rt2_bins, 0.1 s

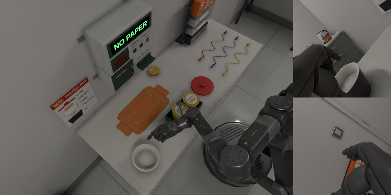R 506 -93 624, 69 72 1, 71 -68 -18, 96, tips 15 -12 123, 21 106 124, 4 106 125, -13 107 122, -28 104 102. L 206 695 139, -5 54 -84, -10 -84 -53, 63, tips 15 6 124, 15 -100 125, 6 -43 74, -10 -40 66, -22 -40 59. Base. Camera -75 881 1124, 46 -21 -87, -42 -91 0

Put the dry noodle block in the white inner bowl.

0 128 128 128 128 128 128 0 128 128 128 128 128 128 128 128 128 128 128 128 128 128 128 144 120 128 128 135 114 87 128 128 128 128 128 128 128 128 128 128 128 128 128 128 128 128 128 128
